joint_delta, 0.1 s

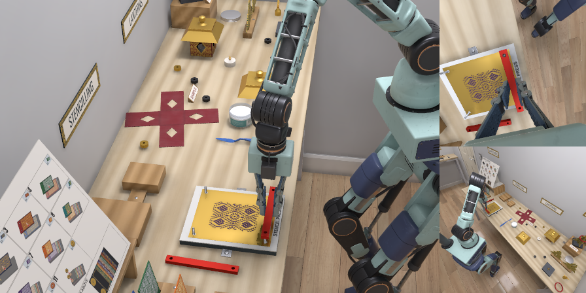R joints 4 42 40 106 -36 46 -14, 462 218 61, 0 0 -100, -94 35 0, 17. Torso joints 357. Base. Camera 739 1319 1157, -11 -77 -63, -99 17 -3

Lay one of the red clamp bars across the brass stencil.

R497504495501496494503492 B500500500
